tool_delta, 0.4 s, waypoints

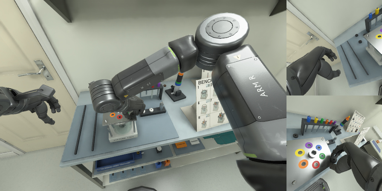R -44 406 309, 0 100 0, 65 0 76, 23, tips 16 29 124, 24 67 125, 6 67 125, -10 43 56, -22 42 51. L -334 348 260, 0 100 0, 30 0 -95, 40, tips 15 -19 125, 24 -74 126, 6 -75 126, -10 -40 66, -21 -39 59. Base. Head -13 41. Camera 1404, 1 68 73, 100 -1 0

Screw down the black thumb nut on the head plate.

R499502500500501400506t499496500i500502500m500502500r500498504l500498503 L501500500500500500501t500500500i500500500m500500500r500500500l500500500 B500500500 E501500
